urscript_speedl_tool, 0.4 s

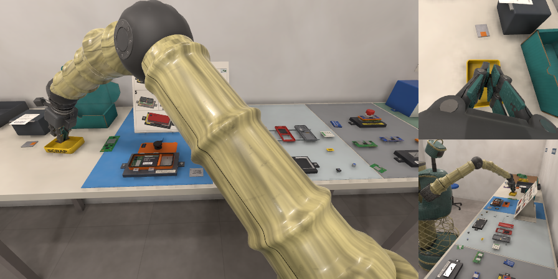R -573 408 650, -54 81 22, 39 0 92, 8. Base. Camera 469, 0 56 83, 100 0 0

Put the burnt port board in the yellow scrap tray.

speedl(in_tool([-0.039, 0.000, 0.051, 0.00, 0.00, 0.00]), a=5)
rq_move(243)
set_base([0.000, 0.000, 0.000])
